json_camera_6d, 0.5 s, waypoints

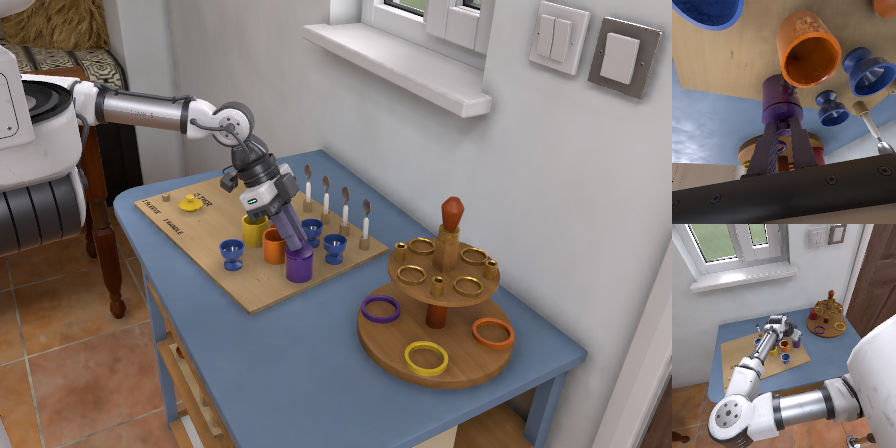R -68 27 1037, 44 84 32, 33 -48 81, 16. Base. Camera 644, 3 -86 -51
{"arm": {"position": [-0.068, 0.027, 1.037], "rotation": [-0.836, 0.254, 0.486, 0.329, -0.478, 0.815], "gripper": 0.016}, "base": [0.000, 0.000, 0.000]}

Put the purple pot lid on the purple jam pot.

{"arm": {"position": [-0.068, 0.030, 1.039], "rotation": [-0.836, 0.254, 0.486, 0.329, -0.478, 0.815], "gripper": 0.056}, "base": [0.000, 0.000, 0.000]}
